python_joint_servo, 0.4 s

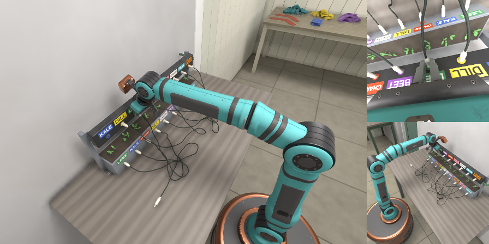R joints -20 3 87 -3 61 5, 751 244 236, 46 13 -88, -28 96 -1, 11. Camera 128 497 833, 53 -45 -72, -66 -75 -2
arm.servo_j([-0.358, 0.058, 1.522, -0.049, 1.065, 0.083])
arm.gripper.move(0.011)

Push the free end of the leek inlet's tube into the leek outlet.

arm.servo_j([-0.356, 0.071, 1.520, -0.050, 1.009, 0.084])
arm.gripper.move(0.000)
